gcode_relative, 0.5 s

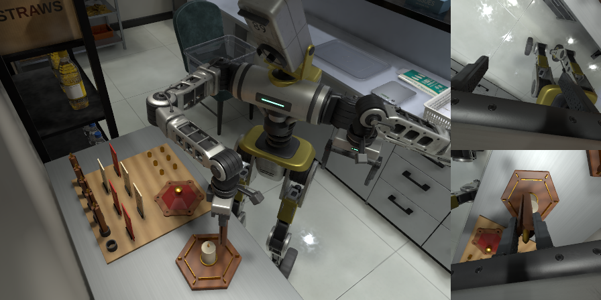R 458 22 259, 0 0 -100, 95 30 0, 23. L 220 271 354, 0 0 -100, 0 -100 0, 110. Base. Camera 925 259 1010, -65 -33 -69, -48 88 3

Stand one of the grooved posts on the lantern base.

T1 G91 G1 X-19.2 Y25.7 Z-69.9 A-0.1 B0.0 C0.5 S13.0
